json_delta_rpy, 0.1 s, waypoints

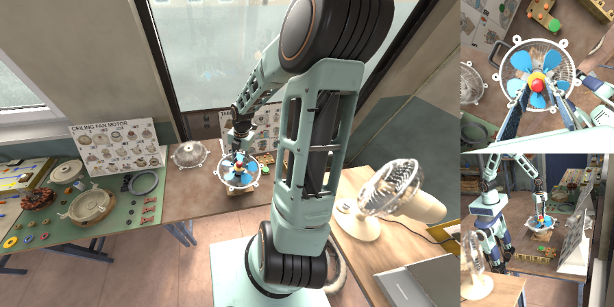R 442 -4 203, -1 -1 -100, -64 -77 1, 40. Base. Camera -3 121 789, 65 -12 -75, -18 -98 0

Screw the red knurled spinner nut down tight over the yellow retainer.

{"arm": {"position": {"x": -0.7, "y": -0.5, "z": -0.1}, "rotation": {"roll": 0.5, "pitch": -0.2, "yaw": 28.0}}, "base": {"forward": 0.6, "left": -0.6, "turn_left": 0.0}}
